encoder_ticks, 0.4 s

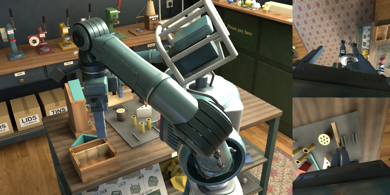R joints 78 95 -88 73 -86 80 -49, 311 -670 128, 1 1 -100, 44 -90 0, 7. L joints 163 41 -119 91 -38 112 -133, 327 228 535, 0 0 -100, 0 -100 0, 110. Torso joints 487. Base. Camera 256 877 935, -5 -88 -48, -100 9 -5
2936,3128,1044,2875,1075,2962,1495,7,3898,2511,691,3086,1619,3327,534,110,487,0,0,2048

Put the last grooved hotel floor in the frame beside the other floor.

3035,3147,1015,3086,1029,3023,1695,0,3898,2511,691,3086,1619,3327,534,110,487,0,0,2048
